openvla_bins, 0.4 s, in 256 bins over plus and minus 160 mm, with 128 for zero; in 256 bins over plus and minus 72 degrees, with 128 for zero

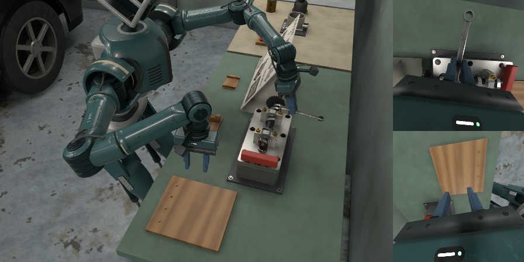R 0 97 1053, 0 75 66, -98 -15 17, 40. L 336 -77 1314, 27 83 50, -45 56 -69, 13. Base. Camera 1823, 0 -75 -66

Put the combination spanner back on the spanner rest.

128 128 128 128 128 128 93 46 102 151 128 103 106 0 128 128 128
